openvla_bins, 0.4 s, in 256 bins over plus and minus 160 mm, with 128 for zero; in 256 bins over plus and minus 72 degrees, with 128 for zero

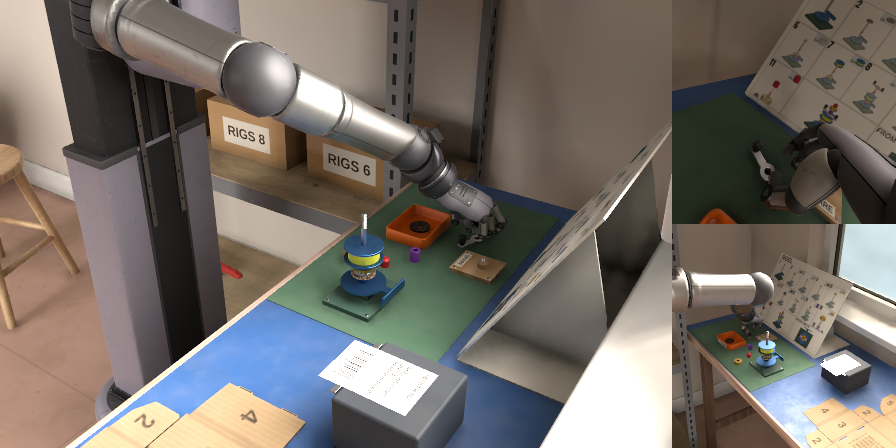R 233 10 1212, 20 63 75, 86 25 -45, 14, tips 15 21 90, 14 58 92, 5 37 62, -8 34 56. Base. Camera 652, -1 -86 -51

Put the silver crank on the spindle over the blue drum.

129 138 135 128 128 128 33 128 131 128 128 125 128 128 128 128 128 128 128 128 128 128
